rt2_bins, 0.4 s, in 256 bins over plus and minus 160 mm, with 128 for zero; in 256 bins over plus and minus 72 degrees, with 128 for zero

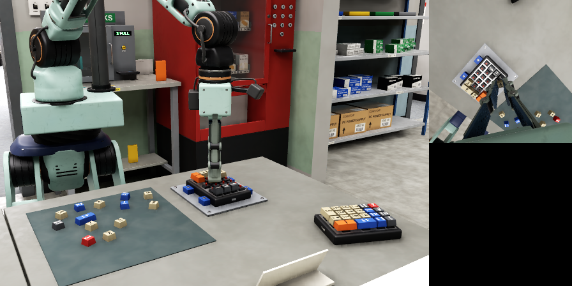R 561 250 77, 0 0 -100, 92 -39 0, 15. Camera 1341 -91 385, -88 38 -28, 40 92 0

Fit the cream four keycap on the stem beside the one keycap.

0 99 157 126 128 128 58 236
